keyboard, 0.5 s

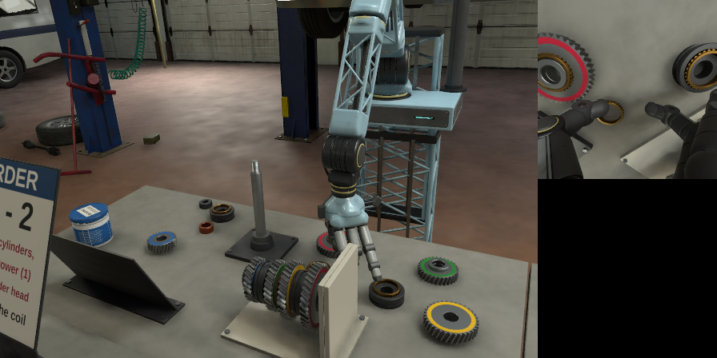R 146 653 988, -1 100 -1, 26 0 -97, 53, tips 0 -40 162, 30 124 158, 0 37 164, -30 121 161. Base. Camera 1628, -3 40 92, 100 7 0

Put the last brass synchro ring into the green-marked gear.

> a54 f33 w19 q7
